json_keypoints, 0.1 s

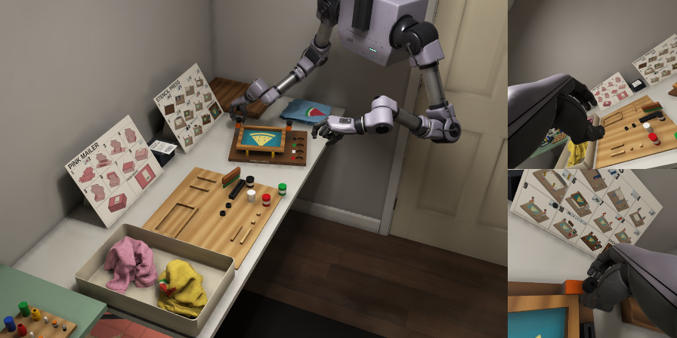R 290 -538 97, -1 0 -100, 33 -95 0, 36, tips 15 21 124, 23 73 125, 5 73 126, -11 40 66, -27 38 60. L 434 181 411, 34 -41 -84, -54 65 -54, 40, tips 15 -19 124, 23 -74 126, 5 -74 125, -11 -40 66, -27 -38 59. Base. Camera 1602 1328 1450, -49 -65 -59, -80 60 1
{"right": {"points": [291.5, -537.8, 216.5, 281.2, -511.6, 96.5, 299.6, -564.9, 96.6], "thumb": [14.9, 21.2, 124.3], "index": [22.8, 72.5, 125.2], "middle": [5.0, 72.5, 125.8], "ring": [-11.3, 39.8, 65.7], "little": [-27.1, 37.8, 59.6]}, "left": {"points": [392.4, 230.6, 512.7, 417.3, 200.8, 395.3, 450.0, 161.7, 427.6], "thumb": [15.2, -18.9, 124.2], "index": [23.0, -74.5, 125.5], "middle": [5.0, -74.2, 125.1], "ring": [-11.3, -39.9, 66.2], "little": [-27.0, -37.5, 59.3]}, "base": [0.0, 0.0, 0.000]}

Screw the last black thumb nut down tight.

{"right": {"points": [290.0, -537.6, 216.5, 268.1, -519.5, 96.6, 311.4, -555.8, 96.5], "thumb": [15.0, 21.1, 124.3], "index": [23.3, 73.3, 125.1], "middle": [5.0, 73.3, 125.8], "ring": [-11.5, 39.9, 65.2], "little": [-27.4, 37.8, 58.8]}, "left": {"points": [392.3, 230.1, 512.6, 417.4, 200.2, 395.2, 449.9, 161.4, 427.4], "thumb": [15.2, -19.7, 124.5], "index": [23.4, -73.8, 125.6], "middle": [5.0, -74.0, 125.2], "ring": [-11.5, -40.2, 66.0], "little": [-27.3, -37.7, 59.0]}, "base": [-0.1, 0.0, 0.000]}
